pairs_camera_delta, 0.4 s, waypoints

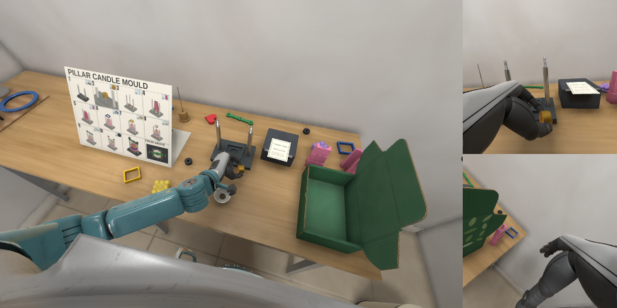R 560 57 414, 0 59 81, 22 -79 58, 96, tips 15 -12 123, 21 106 124, 4 106 125. L 27 50 646, 62 25 74, 10 91 -39, 14, tips 15 -27 124, 15 -66 125, 7 -45 63. Base. Head 12 54. Camera 617, 0 -59 -81

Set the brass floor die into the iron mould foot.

R: position x=+0 y=+0 z=+0 | L: position x=+9 y=+4 z=-3 rotation rx=+1.9 ry=-11.5 rz=+13.7 grip=-14 thumb thumb_x=+1 thumb_y=-13 thumb_z=-3 index index_x=+2 index_y=+13 index_z=-4 middle middle_x=+0 middle_y=+0 middle_z=+0
